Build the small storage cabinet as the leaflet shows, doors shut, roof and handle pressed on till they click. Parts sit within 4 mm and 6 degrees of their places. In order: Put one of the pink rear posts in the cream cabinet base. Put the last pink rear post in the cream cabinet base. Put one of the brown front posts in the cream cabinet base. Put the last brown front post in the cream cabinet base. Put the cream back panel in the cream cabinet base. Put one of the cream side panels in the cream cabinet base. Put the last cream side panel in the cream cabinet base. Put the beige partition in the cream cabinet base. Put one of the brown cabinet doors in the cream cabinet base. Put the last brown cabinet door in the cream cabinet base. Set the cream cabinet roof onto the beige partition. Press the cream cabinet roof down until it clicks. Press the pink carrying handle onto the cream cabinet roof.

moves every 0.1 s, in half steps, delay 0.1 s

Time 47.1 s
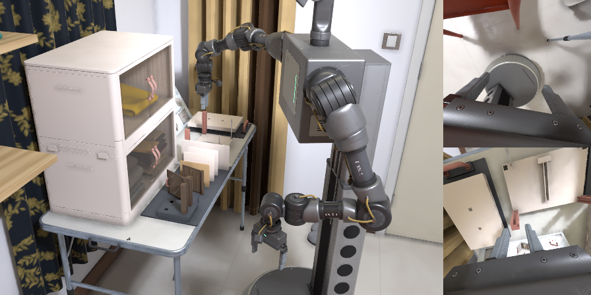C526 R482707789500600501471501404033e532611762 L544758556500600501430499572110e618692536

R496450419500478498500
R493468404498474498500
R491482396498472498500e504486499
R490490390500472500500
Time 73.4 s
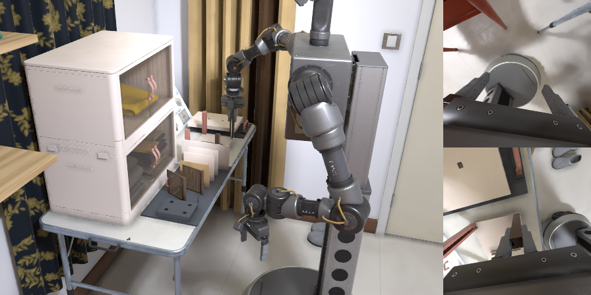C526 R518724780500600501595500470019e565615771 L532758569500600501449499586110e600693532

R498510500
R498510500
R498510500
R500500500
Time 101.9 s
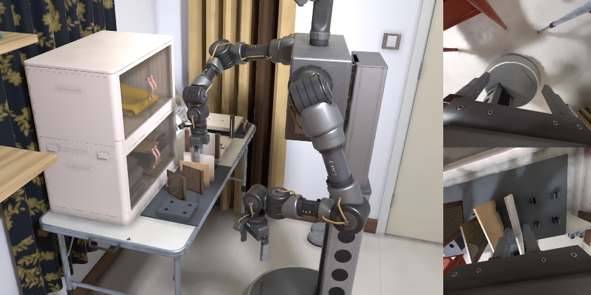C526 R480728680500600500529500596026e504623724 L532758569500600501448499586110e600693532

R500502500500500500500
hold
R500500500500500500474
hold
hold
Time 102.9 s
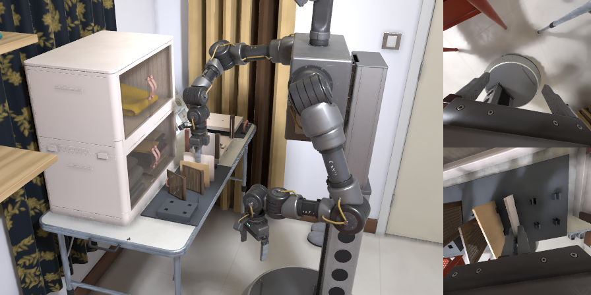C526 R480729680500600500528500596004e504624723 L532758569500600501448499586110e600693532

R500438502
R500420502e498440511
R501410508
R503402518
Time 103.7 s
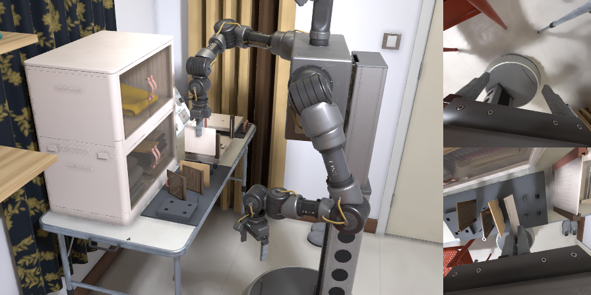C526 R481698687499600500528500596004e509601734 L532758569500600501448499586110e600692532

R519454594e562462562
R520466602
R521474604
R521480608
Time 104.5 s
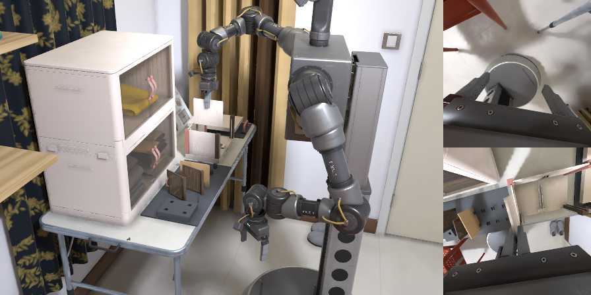C526 R489684729500600500529500596004e537593759 L532758569500600501448499586110e600693532

R521492608
R523494608
R522496610
R522498612
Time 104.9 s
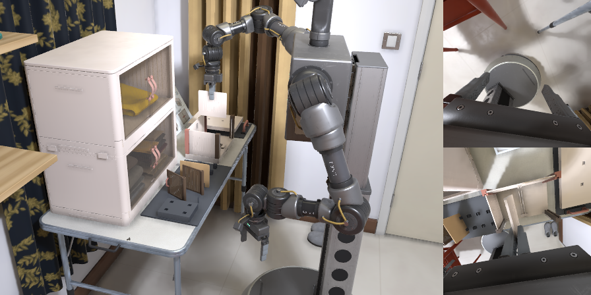C526 R493682752500600500529500596004e549593765 L532758569500600501448499586110e600693532

R521502606e524502510
R520506600e518502507
R516514589e507504503
R514526569e496516501
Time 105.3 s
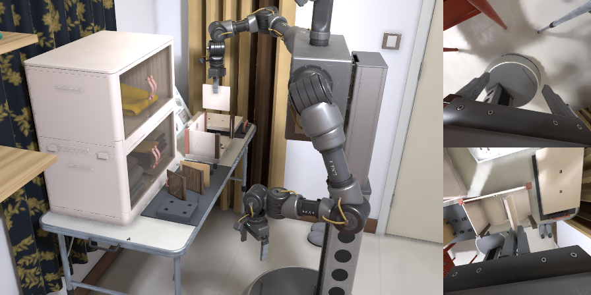C526 R497683774500600500529500596004e555594768 L532758569500600501448499586110e600693532

R508530547e496518501
R505530526e496516501
R502524512e494510499
R501514504
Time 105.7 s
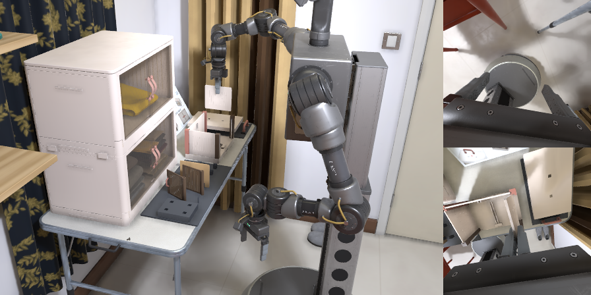C526 R499689785500600500529500596004e554597768 L532758569500600501448499586110e600693532

R500506498
R500502498
hold
hold
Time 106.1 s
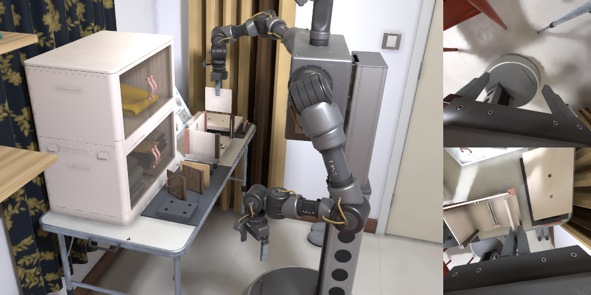C526 R500691786500600500529500596004e554598768 L532758569500600501449499586110e600693532

hold
R500500498500502500500
R502504498
R502508498
R502510498498502500500
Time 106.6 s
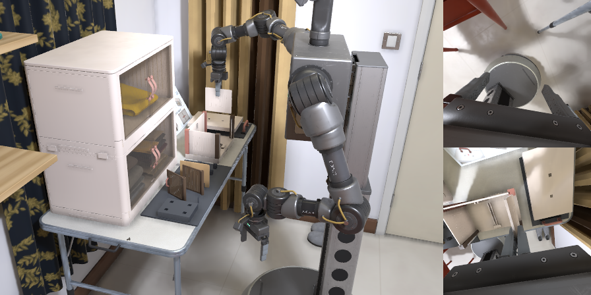C526 R500692785500600500530500595004e554599768 L532758569500600501448499586110e600693532

R500510500
R500510500e505514503
R500508500e507516505
R502508500e505510503
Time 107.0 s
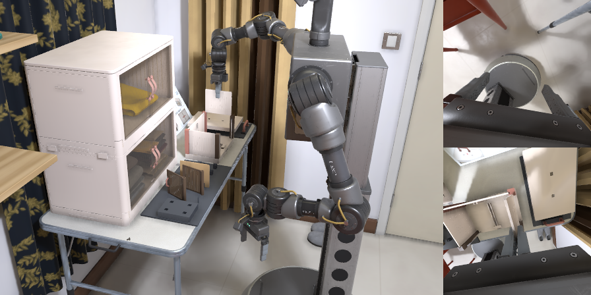C526 R500694785500600499531501595004e553600768 L532759569500600501448499586110e600693532

R500508500
R500510498
R500510498
R500508500
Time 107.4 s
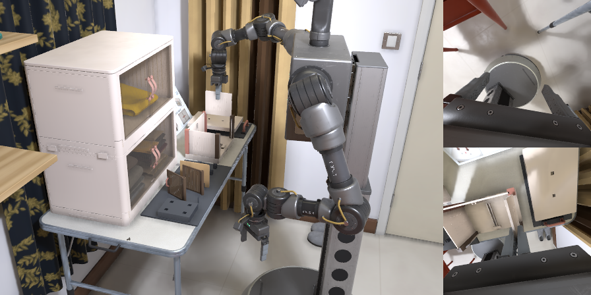C526 R500696785500600499531501595004e553602768 L532758569500600501449499586110e600693532

R500506500
hold
hold
hold
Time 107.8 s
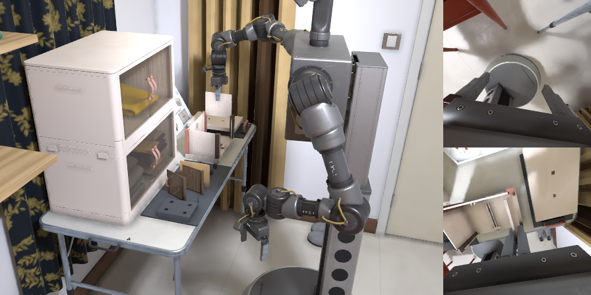C526 R500697785500600499531501595004e553603768 L532758569500600501448499586110e600693532

hold
R500518500
R500536500
R500548500
R500550500
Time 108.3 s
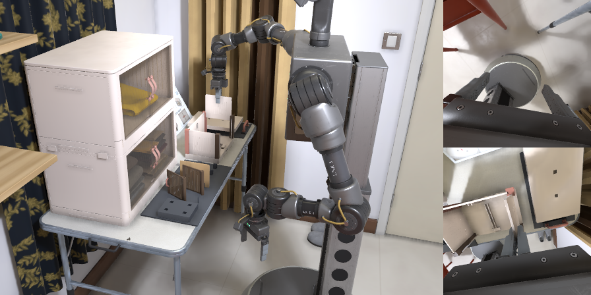C526 R500702785500600499531501595004e552605768 L532758569500600501448499586110e600693532

R502550500
R502550500
R500548500
R500548498
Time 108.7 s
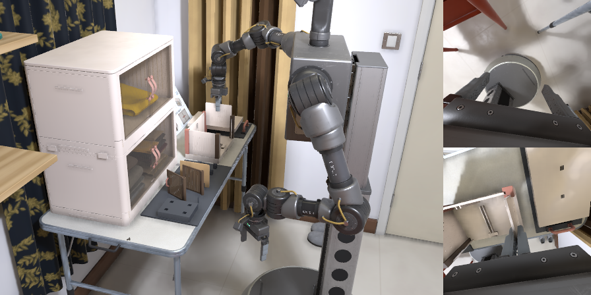C526 R500713785500600499531501595004e550610767 L532758569500600501448499586110e600693532

R500546498
R500540500
R498528500
R500520498
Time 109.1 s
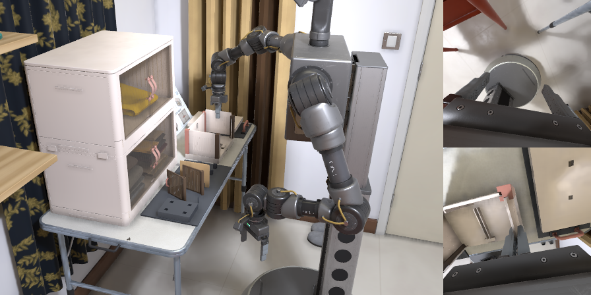C526 R500722785500600499531501595004e547616765 L532758569500600501448499586110e600693532

R500516500
R500512500
R500508500
hold
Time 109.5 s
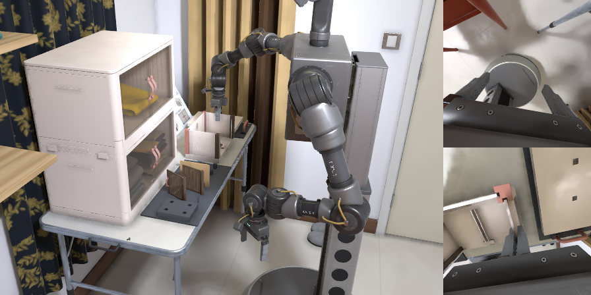C526 R500725785500600499531501595004e546619764 L532758569500600501448499586110e600693532

hold
R500500500
hold
hold
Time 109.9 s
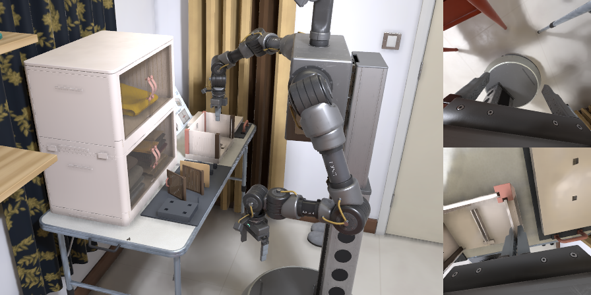C526 R500725785500600499531501595004e546619764 L532758569500600501449499586110e600693532

R500500500
R500500500500500500514
hold
hold
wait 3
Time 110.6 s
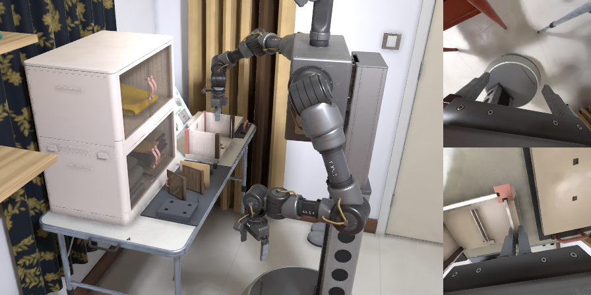C526 R500725785500600499531501595014e546619764 L532758569500600501448499586110e600693532

R500492500
R500472498
R501448496
R501430492
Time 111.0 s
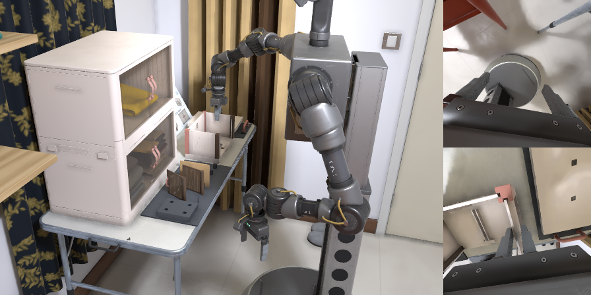C526 R499723785500600499531501595018e546617765 L532758569500600501448499586110e600693532

R499422482
R493426463
R485440442500500500503
R482460422
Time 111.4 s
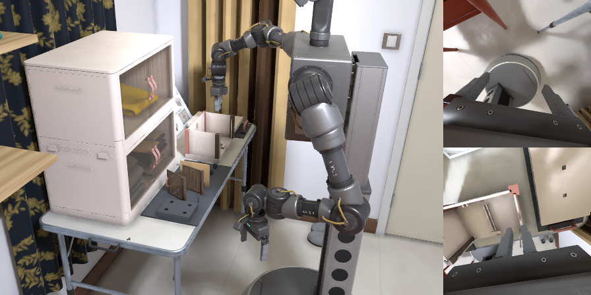C526 R499708781499600500531501595018e552609767 L532758569500600501448499586110e600693532

R479476406500500498504
R478490398
R475498393e465492486 Le498500500
R477500392
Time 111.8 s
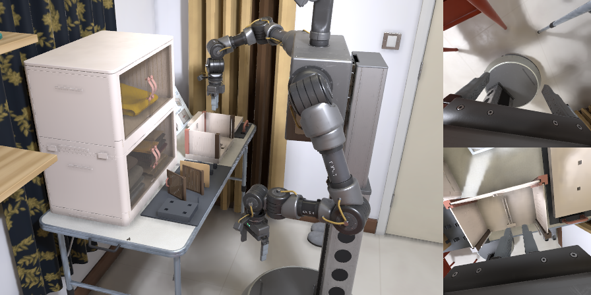C526 R495701763500600500531500595022e550606767 L532758569500600501448499586110e600693532

R477500392500498500500
R477500394
R477502392498500500503
R477502392498500500500
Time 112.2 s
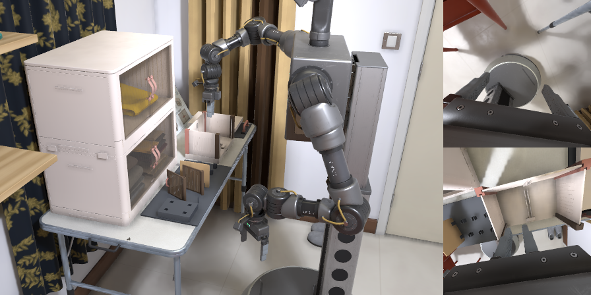C526 R490702741500600500530500595022e541605762 L532758569500600501449499586110e600693532

R477502394e438500460
R477502392e433498453
R476502390
R477504392
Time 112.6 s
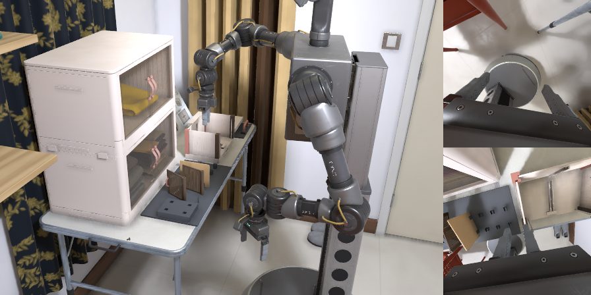C526 R486702719499600500530500595025e528606754 L532758569500600501449499586110e600693532

R475506395
R477506394
R479506396
R477508394e439508420
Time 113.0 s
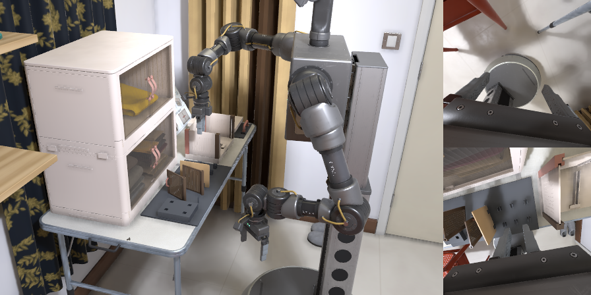C526 R481703696500600500530500595025e514608740 L532758569500600501449499586110e600693532

R478514400
R480524410
R483536426
R488546447
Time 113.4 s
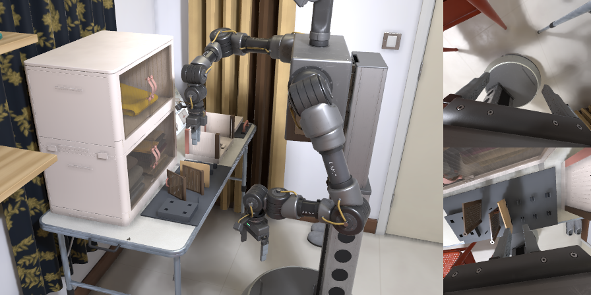C526 R477706675500600500530500595025e503612724 L532758569500600501449499586110e600693532

R494550467500498500500
R497544484
R499532494
R500518500
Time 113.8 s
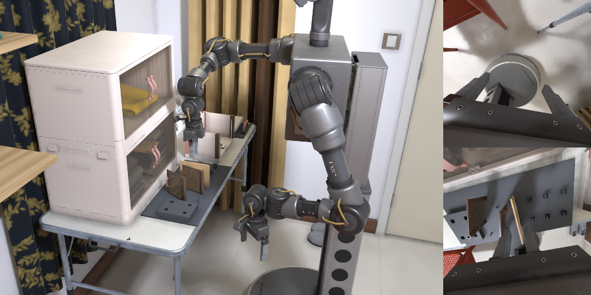C526 R475716667500600500529500596025e499619715 L532758569500600501449499586110e600693532

R498508500
hold
hold
hold
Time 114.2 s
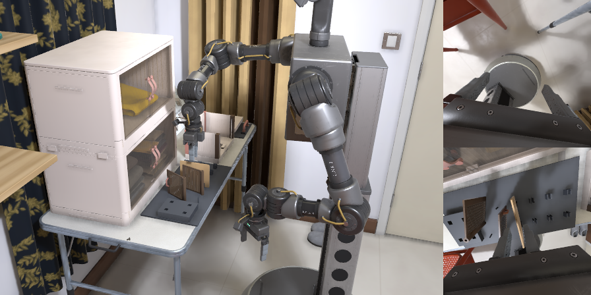C526 R475718667500600500529500596025e499621714 L532758569500600501448499586110e600693532

R502510500
R502522500
R502530500
R500532502
R502532502
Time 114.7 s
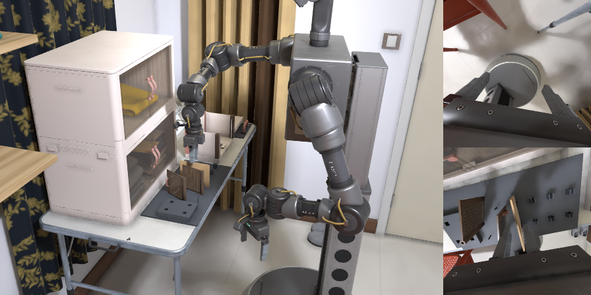C526 R475722667500600500529500596025e500623714 L532758569500600501448499586110e600693532

R502530502
R502530500
R502530500
R502526500
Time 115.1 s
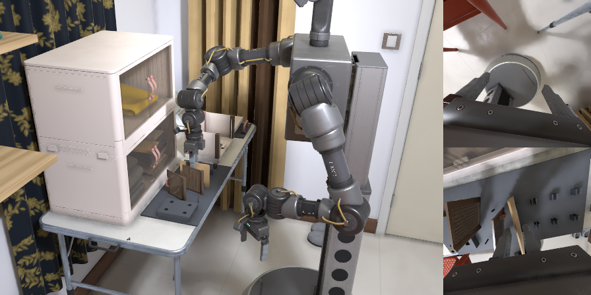C526 R475729667500600500529500596025e500628713 L532758569500600501448499586110e600693532

R500518500
R500510500
hold
hold
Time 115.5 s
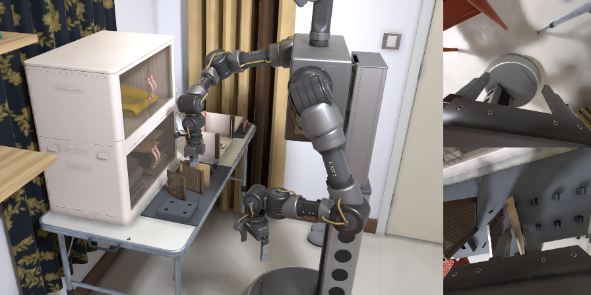C526 R476733667500600500529500596025e501631712 L532758569500600501449499586110e600693532

R500500502500500500475
hold
hold
hold
hold
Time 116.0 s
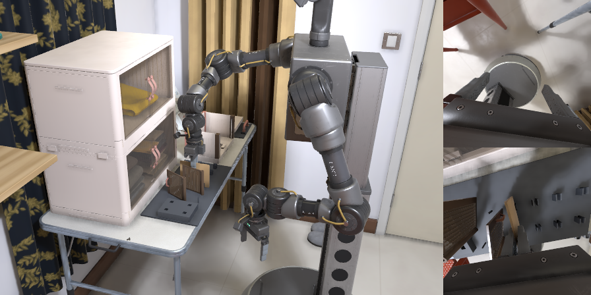C526 R476733667500600500529500596005e501631712 L532758569500600501449499586110e600693532

hold
R500496500
R500474500
R500448500e496460513
R500424500e495444515
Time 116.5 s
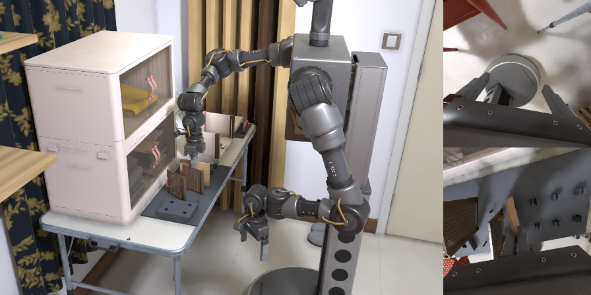C526 R476730667500600500529500596004e501630713 L532758569500600501449499586110e600693532

R501412504e498438521
R503404516e503434530
R505406530500500498500e511432539
R509416551
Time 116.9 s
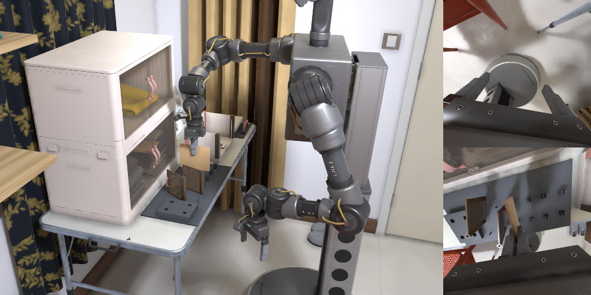C526 R476711669500600500529500596004e500617717 L532758569500600501449499586110e600693532

R513434573
R516454591
R516470601
R517482609
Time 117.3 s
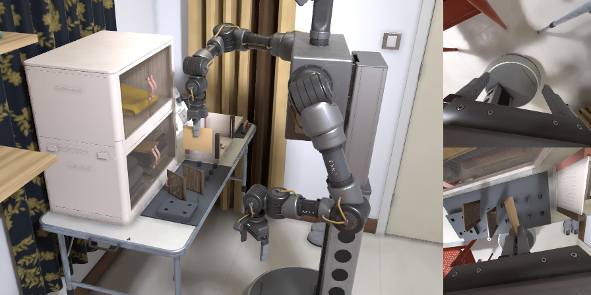C526 R478698685500600499529500596004e507607731 L532758569500600501449499586110e600692532

R520486610500502500500
R520486612e568482571
R518488613e566484561
R518488613e564490553
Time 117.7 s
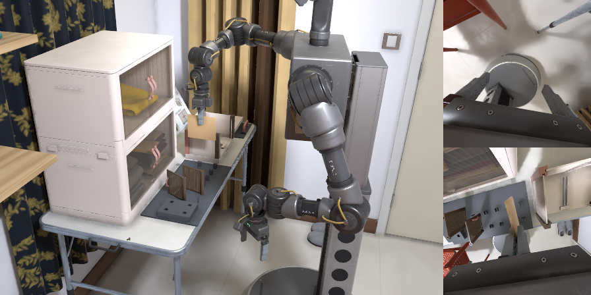C526 R482696709500600499530501595004e520603747 L532758569500600501448499586110e600693532

R520488610e566490551
R518488613e565490547
R518488611e557492536
R517490609502502500500
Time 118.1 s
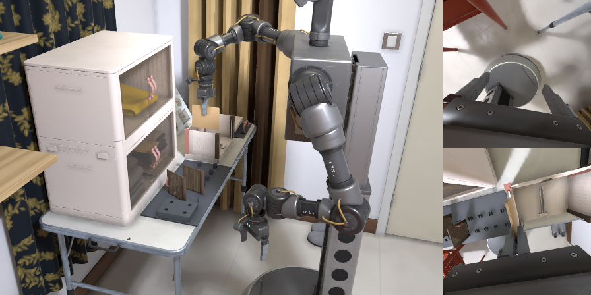C526 R486693732500600499530501595004e534601758 L532758569500600501449499586110e600693532

R518492602
R516498591
R513506571
R508512547
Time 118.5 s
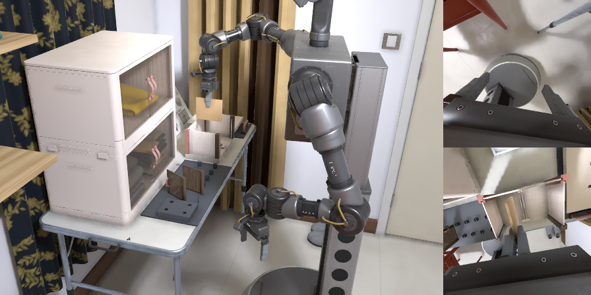C526 R489692752500600499531501595004e544601764 L532758569500600501449499586110e600693532

R503514526
R500514510
R500510502
hold
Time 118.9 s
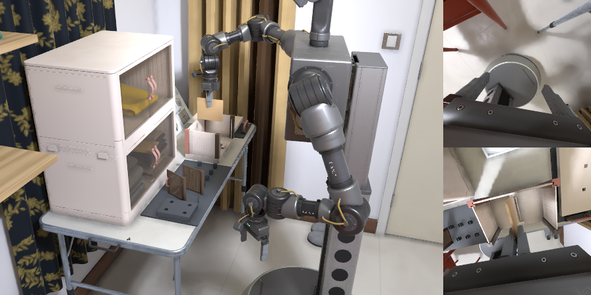C526 R490695757500600500531500595004e545602764 L532758569500600501448499586110e600693532

hold
hold
R500502500
R498506500
R498508500
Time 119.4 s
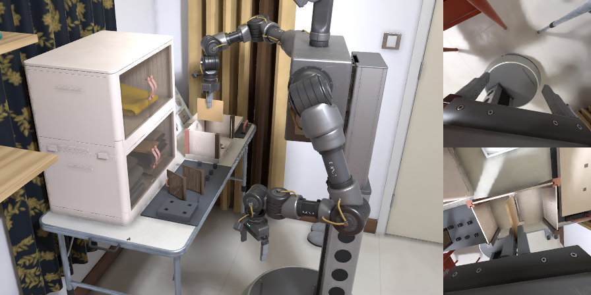C526 R490696757500600500531500595004e545603764 L532758569500600501449499586110e600693532

R498508500
R498510500
R500510498
R500510498
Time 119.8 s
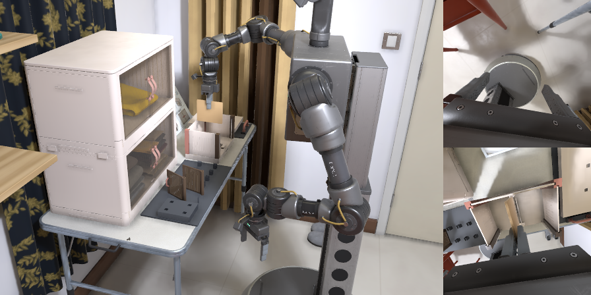C526 R489698758500600500531500595004e544604764 L532758569500600501449499586110e600693532

R500510500
R500510500
R500510500
R500510500
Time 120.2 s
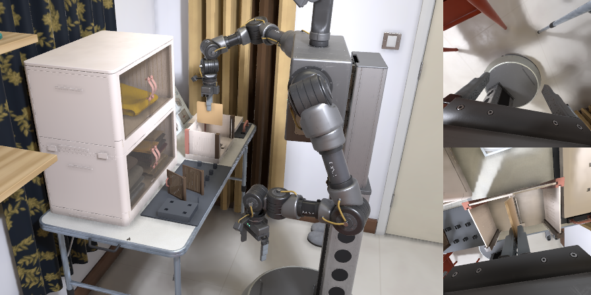C526 R489700757500600500531500595004e544605764 L532758569500600501449499586110e600693532

R500510500
R500510500
R500510500
R502510500
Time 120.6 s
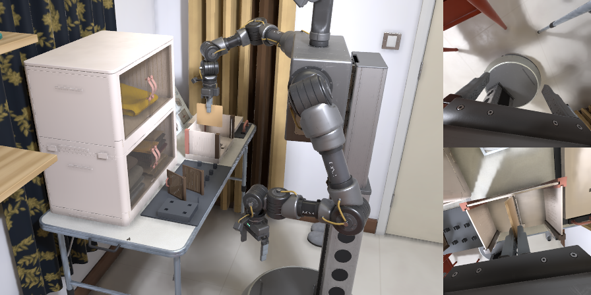C526 R489702757500600500531500595004e544606764 L532758569500600501449499586110e600693532

R500508498
R500506498
R500504500
hold
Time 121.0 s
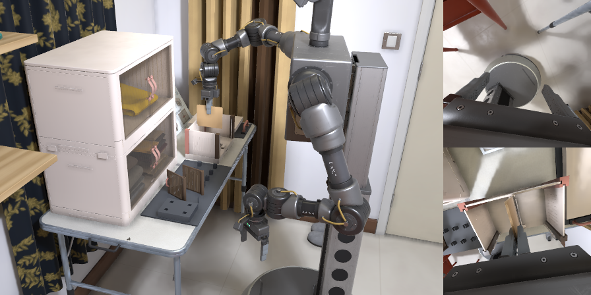C526 R489704757500600500531500595004e543607764 L532758569500600501448499586110e600693532

hold
hold
R500514500
R500532498
R500544500e487518494
